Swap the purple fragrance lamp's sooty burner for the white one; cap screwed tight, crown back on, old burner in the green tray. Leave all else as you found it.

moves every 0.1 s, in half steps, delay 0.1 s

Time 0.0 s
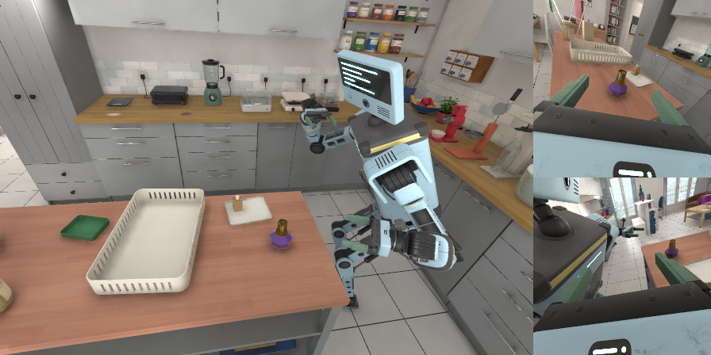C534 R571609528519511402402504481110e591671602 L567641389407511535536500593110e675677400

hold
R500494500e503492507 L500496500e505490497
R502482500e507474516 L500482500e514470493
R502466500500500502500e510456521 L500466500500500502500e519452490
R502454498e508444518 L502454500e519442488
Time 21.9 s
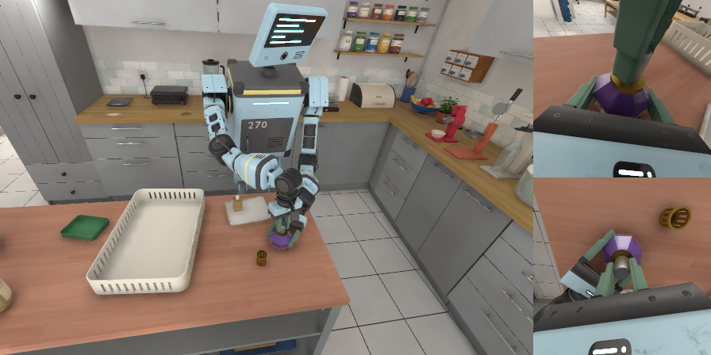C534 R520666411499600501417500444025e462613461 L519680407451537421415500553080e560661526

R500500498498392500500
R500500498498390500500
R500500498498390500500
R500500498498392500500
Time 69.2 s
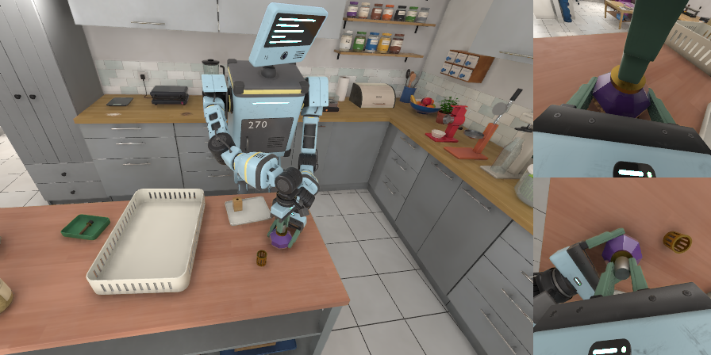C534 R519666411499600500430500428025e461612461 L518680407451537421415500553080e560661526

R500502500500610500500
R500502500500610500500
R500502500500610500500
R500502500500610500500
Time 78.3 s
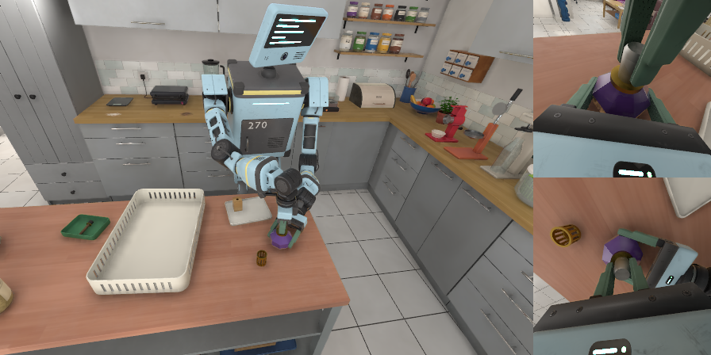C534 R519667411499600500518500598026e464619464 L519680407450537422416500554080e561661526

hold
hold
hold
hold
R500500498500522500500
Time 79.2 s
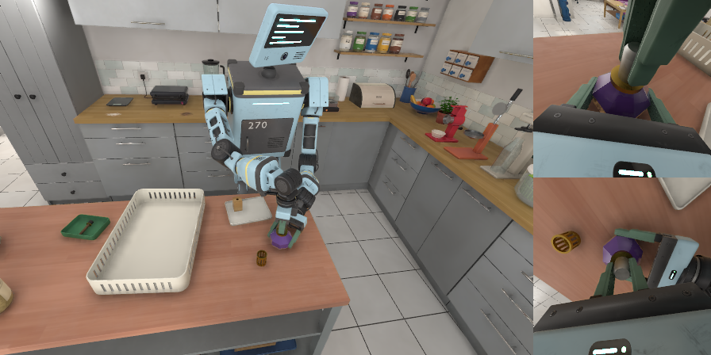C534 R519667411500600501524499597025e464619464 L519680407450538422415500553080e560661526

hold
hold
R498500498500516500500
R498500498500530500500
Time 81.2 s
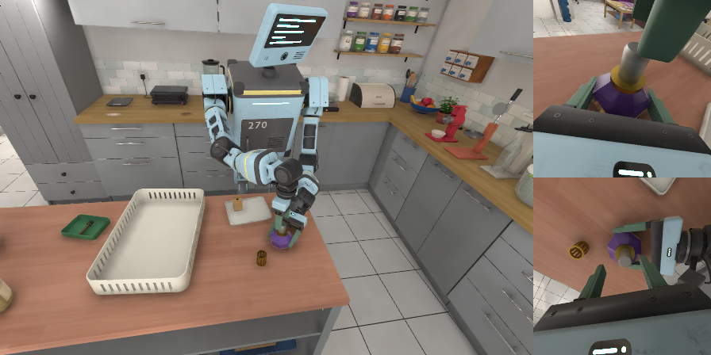C534 R518656410500600499546501589060e463615462 L519680407451537421415500553080e560661526

R476506468480412498500
R476510468475404501500e452518496
R476514468475402503500
R478516469474402507500
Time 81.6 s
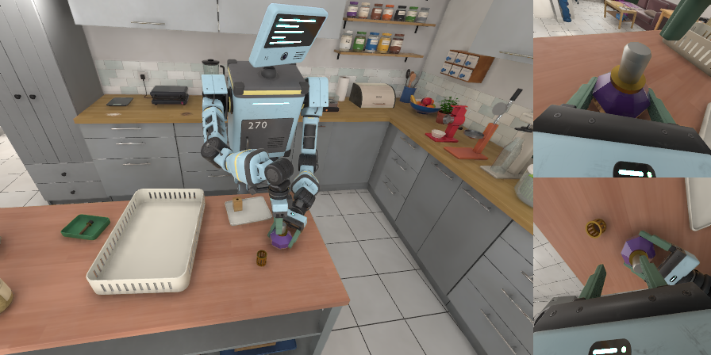C534 R514656403506599488485513598060e454616460 L519680407451537421415500553080e560662526

R478516471471402512500
R478516471468404516500
R478518471467406519500
R478518471466406523500
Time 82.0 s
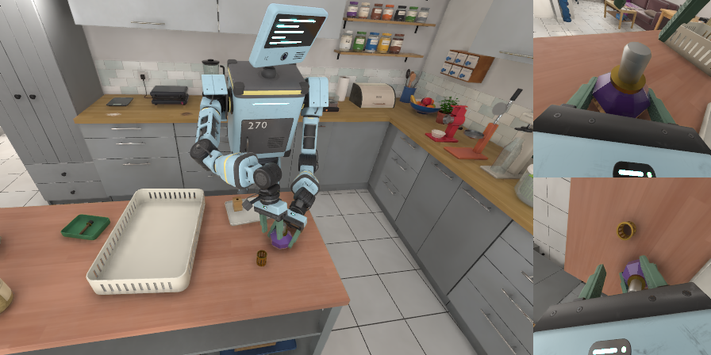C534 R509660396513596474423526559060e443618460 L519680407451537421415500553080e560662526

R480520471465408527500
R479520473465412529500
R481524475469424528500
R482528478474442525500
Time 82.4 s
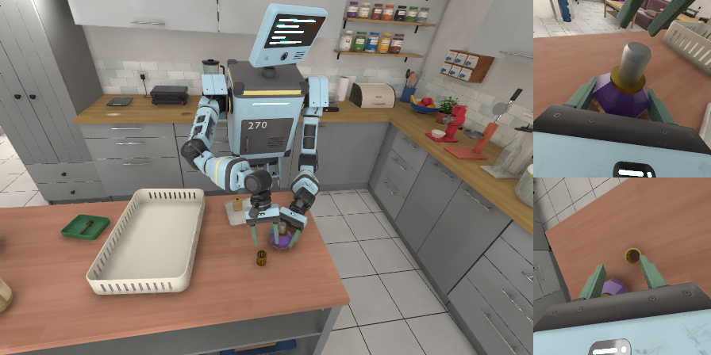C534 R504664390517590461402515490060e435618460 L519680407451537421415500553080e560662526

R491526486484466515500
R497522495
R498514500498498500500
R500510502
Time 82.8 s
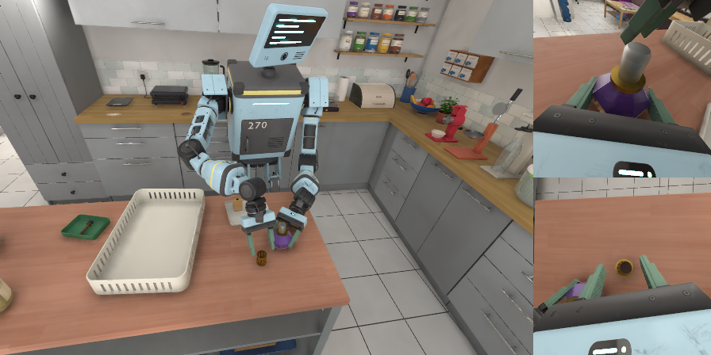C534 R502670387519587455408500461060e432619461 L519680407451537421415500553080e560662526

hold
hold
hold
R500518498
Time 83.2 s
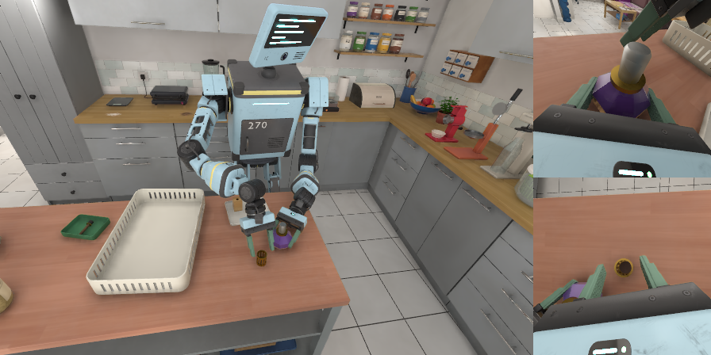C534 R502671387520587454408500461060e431620461 L519680407451537421415500553080e560662526

R500538498500502502500
R500548498
R502540498500500500500
R500524500
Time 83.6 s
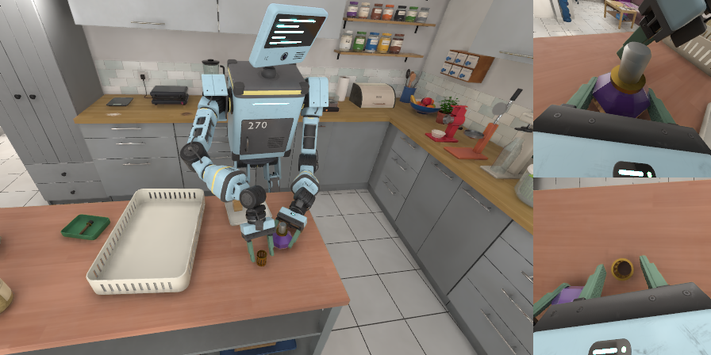C534 R502679386518587454408499462060e433623462 L519680407451537421415500553080e560662526

R500508500
hold
R500500500500500500470
hold
hold
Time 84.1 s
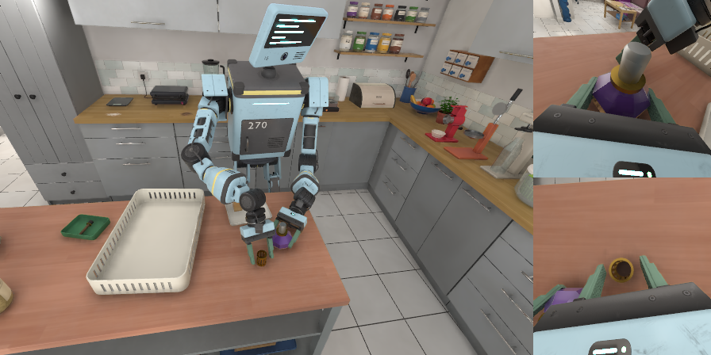C534 R502681386519587454408499462059e434624462 L519680407451537421415500553080e560662526

hold
hold
hold
R500500500500500500494
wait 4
R502480502
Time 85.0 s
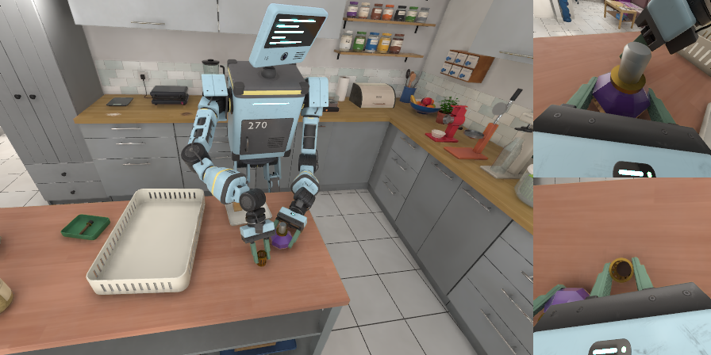C534 R502681386519587454408499462034e434624462 L519680407451537421415500553080e560662526

R505460507
R518438520500496500500
R533426538500490500500
R544422553500488500500
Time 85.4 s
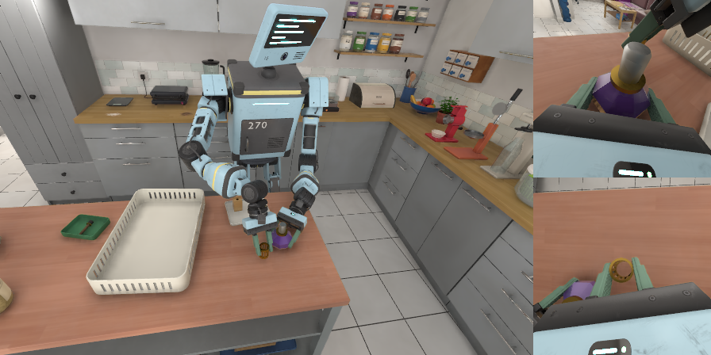C534 R505671389520587454409500460034e432621461 L519680407451537421415500553080e560662526

R548426560502486500500
R552434563502486500500
R552440561500488500500
R542462550500492500500
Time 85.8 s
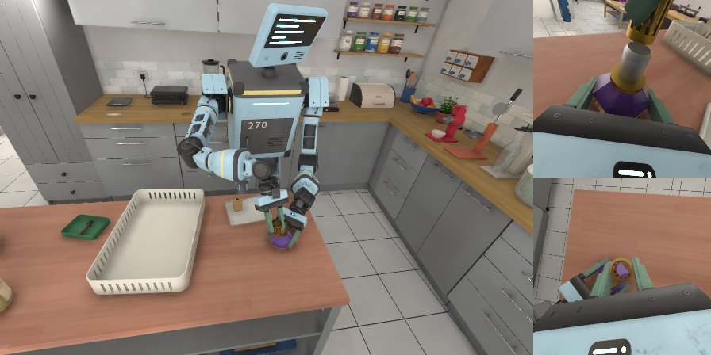C534 R515655402524587457413499451034e432616459 L519680407451537421415500553080e560662526

R529482535
R515502518
R505512505
R500514500
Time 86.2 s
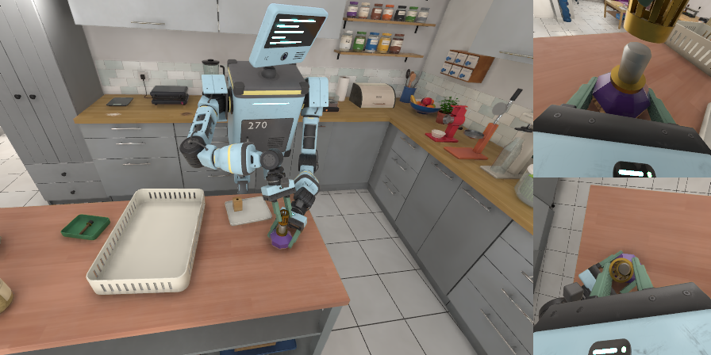C534 R520652409525587457414499449034e435615459 L519680407451537421415500553080e560662526

hold
R500502500
hold
hold
hold
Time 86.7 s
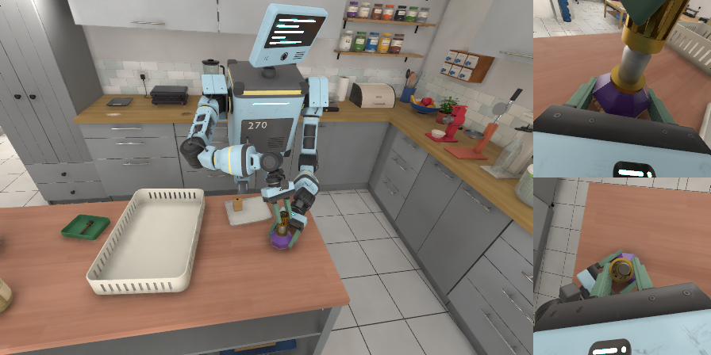C534 R520654409525587457414500449034e435616459 L519680407451537421415500553080e560662526

R500516500
R500532500500498500500
R500540500
R500536500
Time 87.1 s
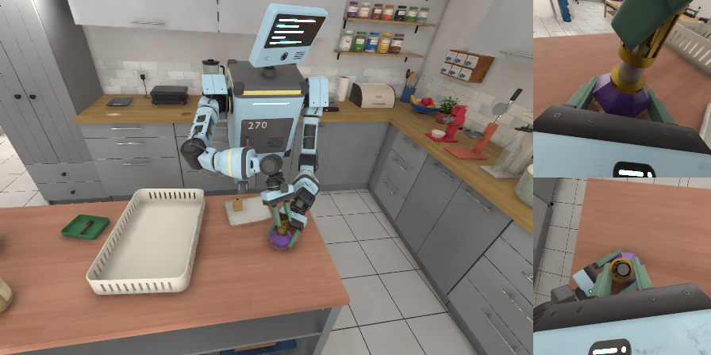C534 R520658409525587458415499448034e435618460 L519680407451537421415500553080e560662526

R500526500
R500518500
R500510500
R500506500
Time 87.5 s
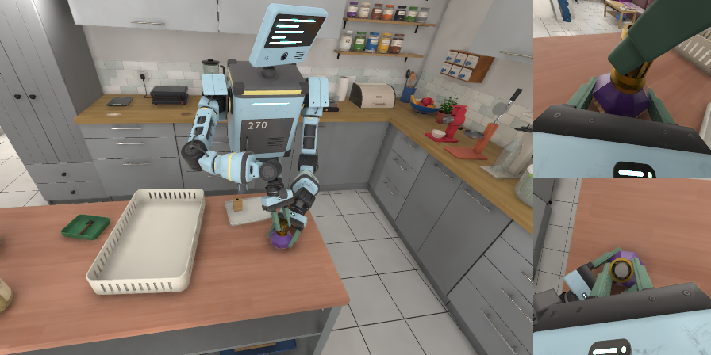C534 R520664409525587458415499448034e435620461 L519680407451537421415500553080e560662526

hold
hold
R500502500500500500540 L500500500500500500530
hold
hold
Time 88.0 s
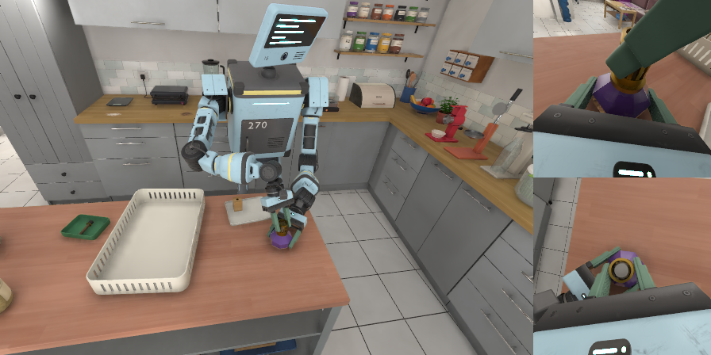C534 R520664409525587458415499448046e435621461 L519680407451537421415500553092e560662526

hold
hold
hold
R500496502 L503498503
R496476507 L514492519
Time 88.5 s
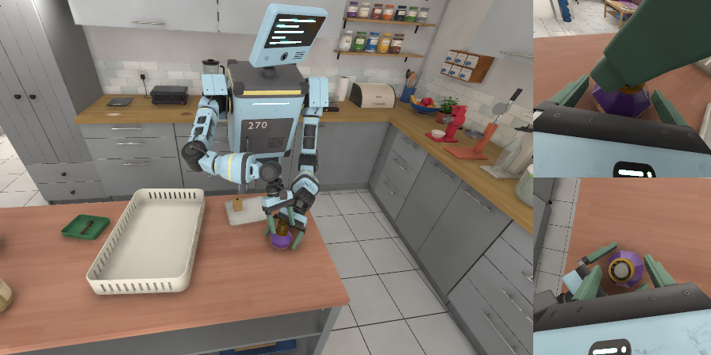C534 R520664409525587458415499448074e435621461 L519680407451537421415500553110e560662526

R493450513 L526484540
R490428518 L538474560
R487420520 L543470567
R488428518 L538476560
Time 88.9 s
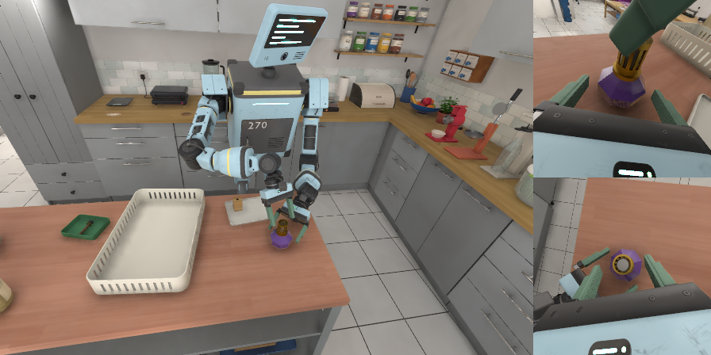C534 R519655411526587457415500448074e433617460 L524676415451537421415500553110e563666534

R491448512 L529482545
R494474507 L515490524
R500492502
hold
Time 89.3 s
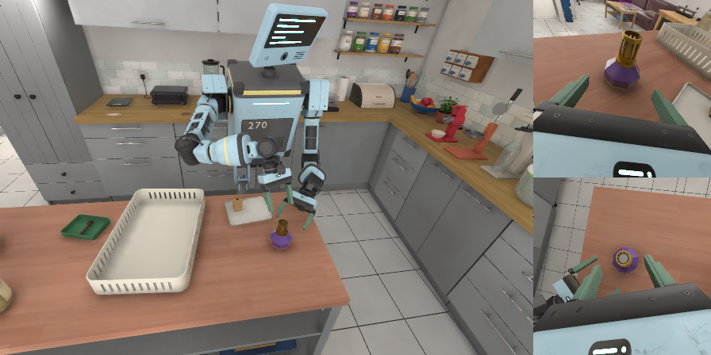C534 R517643414526587457415500448074e431612458 L530672425451537421415500553110e567669543

L500500498500502500500
L500500500
hold
hold
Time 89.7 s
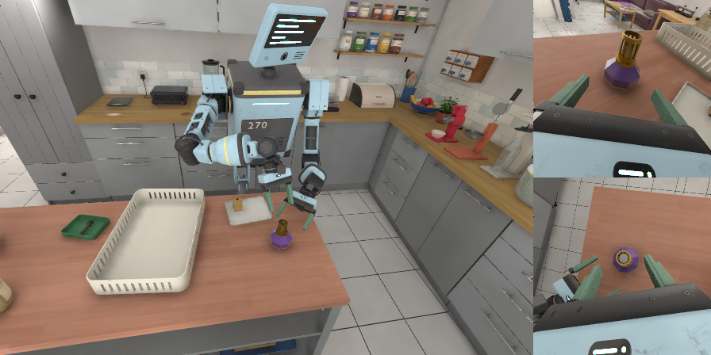C534 R517643414526587458415500448074e431612458 L530672425450537422416500554110e568669543

hold
hold
hold
hold
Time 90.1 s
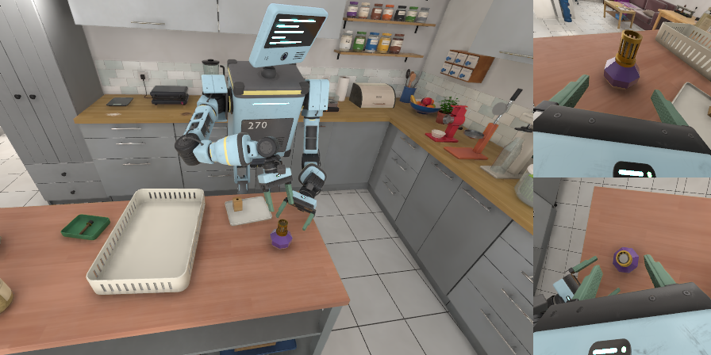C534 R517643414526587458415500448074e431612458 L530672425450537422416500554110e568669543

hold
hold
hold
hold
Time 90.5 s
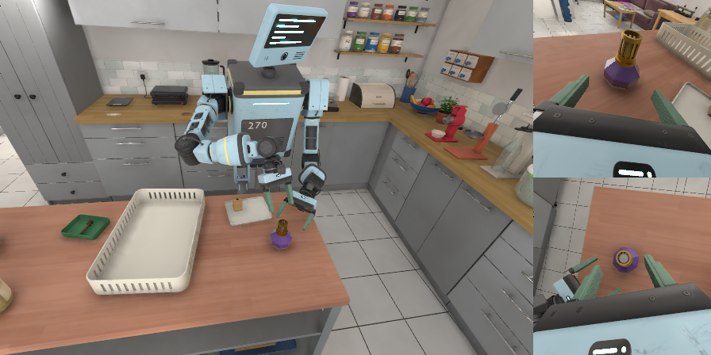C534 R517643414526587458415500448074e431612458 L530672425450537422416500554110e568669543

done
